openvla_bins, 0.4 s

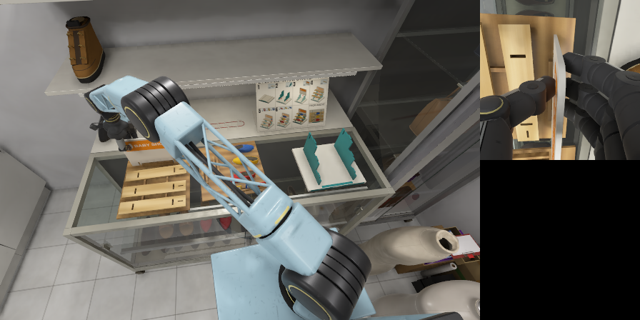R -526 -72 1045, -7 55 83, -13 -83 54, 0, tips 0 -15 175, 30 9 177, 0 9 178, -30 9 178. Base. Head -12 53. Camera 1870, 0 -60 -80

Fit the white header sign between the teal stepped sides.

129 112 107 128 128 128 0 128 128 128 128 128 128 128 128 128 128 128 128 128 128 128 128 128
